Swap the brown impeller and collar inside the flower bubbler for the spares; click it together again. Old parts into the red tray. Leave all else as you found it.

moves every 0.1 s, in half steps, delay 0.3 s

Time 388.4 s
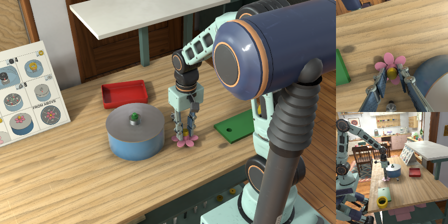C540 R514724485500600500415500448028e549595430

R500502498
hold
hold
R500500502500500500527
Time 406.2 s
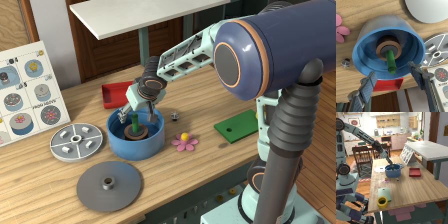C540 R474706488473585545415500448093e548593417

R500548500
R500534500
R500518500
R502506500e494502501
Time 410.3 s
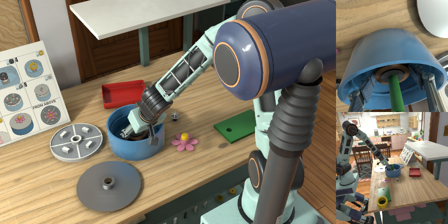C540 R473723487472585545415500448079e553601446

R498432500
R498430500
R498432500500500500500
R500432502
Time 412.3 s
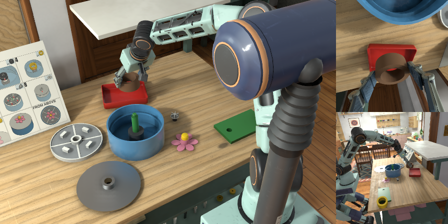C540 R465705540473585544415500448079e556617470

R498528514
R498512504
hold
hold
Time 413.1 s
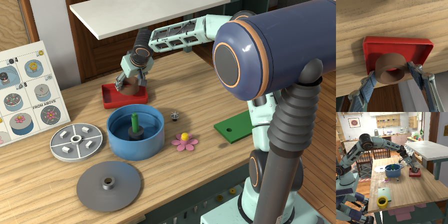C540 R464717549472585545415500448079e553626477

R500524498
R500518498
R500510500
hold
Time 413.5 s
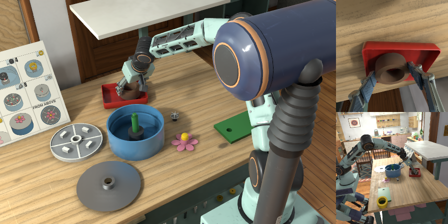C540 R464723550472585545415500448079e552627478

hold
R502504500500500500514
R502504500500500500509
hold
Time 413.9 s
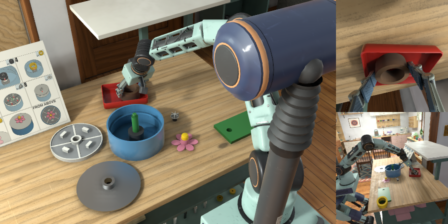C540 R464724549472585546415500448079e551628478

hold
R500488500
R500472502
R502450496e515484492
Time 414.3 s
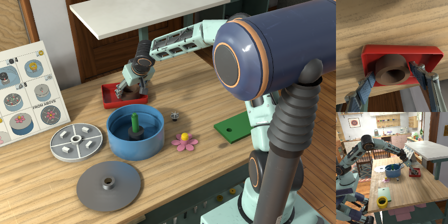C540 R464725549472585546415500448088e551628478

R502428484e522472481
R504420461
R509428435
R512440414494500497500
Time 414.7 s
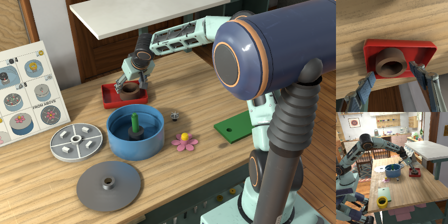C540 R465712547472584546415500448088e554624475

R513452402483500490500
R514464396474500483500e509480477
R514470392468500482500e503490490
R516474393465500480500e493494495
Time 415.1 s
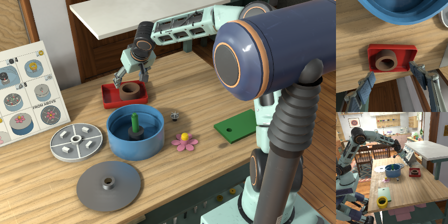C540 R467699527476589539415500448088e558612464

R514478392465500478500e485498496
R512486394467500480500e482502500
R513492400470500481500e482506504
R513500418474500485500
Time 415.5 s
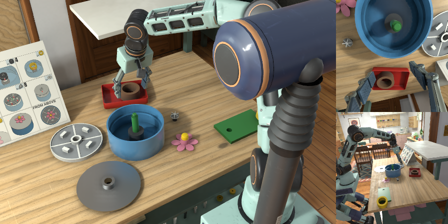C540 R470694507488597520415500448088e558610461

R508512449481500490500
R503516473489500493500
hold
R500502498
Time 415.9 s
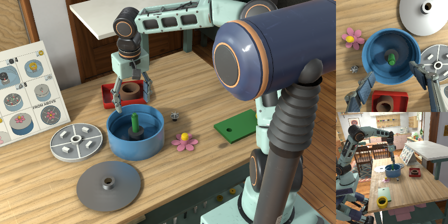C540 R472694489499600502415500448088e555610461

hold
hold
R502520504500500500480
R505542507
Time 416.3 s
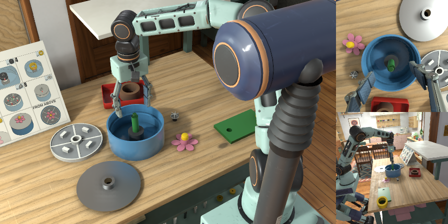C540 R472695488500600500415500448088e554611462

R503566508
R500584502e491526529
R500584500
R500570500
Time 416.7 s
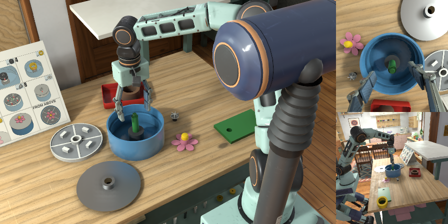C540 R473704490500600500415500448071e554613465

R502550498
R500530500
R502514500
R500504500
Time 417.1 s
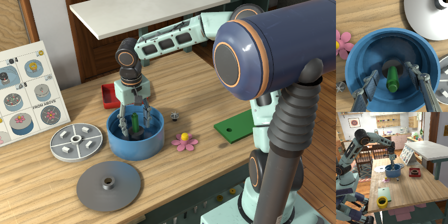C540 R473721490500600500415500448068e552618469

R500498500500500500500
hold
R500500500500500500460
R500500500500500500460
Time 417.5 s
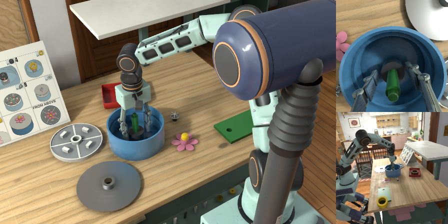C540 R473722489500600500415500448068e551618470

R500500500500500500460
R500500502500500500460
R502500502500500500490
R502500502500500500490
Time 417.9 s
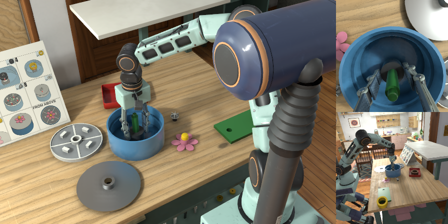C540 R473722489500600500415500448053e551618470

R502500502500500500490
R502496502
R502490502
R502482502
R500480500
R500490500
hold
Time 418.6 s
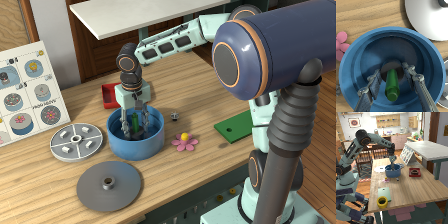C540 R473720489500600500415500448053e552618469

hold
R500484500
R500462500e507494495
R500436500
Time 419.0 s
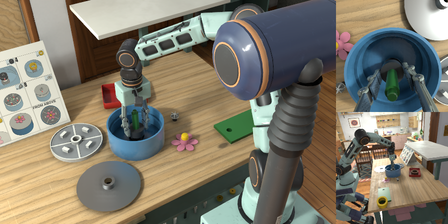C540 R473718490500600500415500448053e552617469

R500416500
R507406489
R517412474e524466461
R534438446
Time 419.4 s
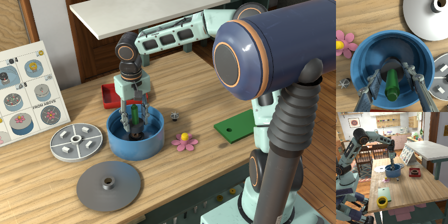C540 R473705489500600500415500448053e554613465

R551466420498500500500
R558492407e549452420
R560510407e545460420
R553526415e534470432
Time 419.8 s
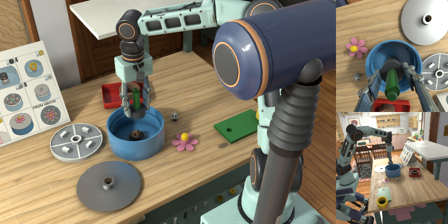C540 R478692481499600501415500448053e562603452

R544540429e525482451
R527564457
R512584485
R502596496
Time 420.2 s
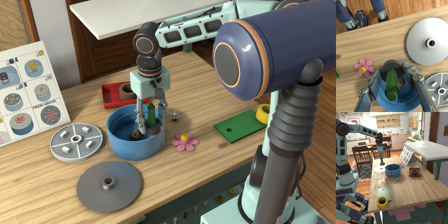C540 R490695461500600501415500448053e570596436

R500598498500500500500e466522552
R500580500e471522548
R500558500e480516533
R500536500
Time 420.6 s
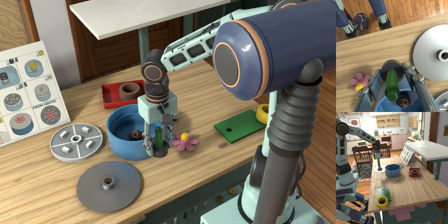C540 R493714457501600499415500448053e564599444

R500524500
R500512500
hold
hold
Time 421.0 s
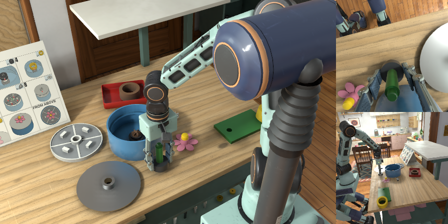C540 R493727457500600499415500448053e561602449

R500500500500500500515
hold
hold
hold
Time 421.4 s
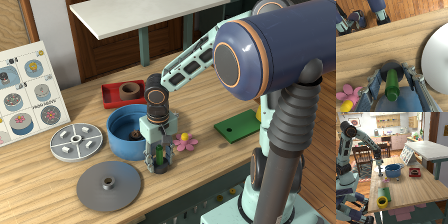C540 R493727457500600500415500448054e560602450

R500496500
R500482500
R500464500
R500440502
